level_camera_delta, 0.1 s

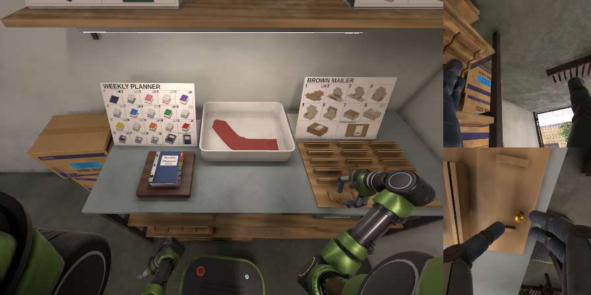R 474 665 271, 0 100 0, 26 0 -97, 30, tips 0 -24 145, 12 23 146, -12 23 146. L -351 1062 89, -48 87 14, -52 -16 -84, 126, tips 0 75 145, 12 -74 147, -12 -74 147. Base. Head 6 53. Camera 1522, 0 80 61, 100 0 0

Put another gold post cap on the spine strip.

R500502499500500500498t500502500i500498500m500498500 B500500500 E500500
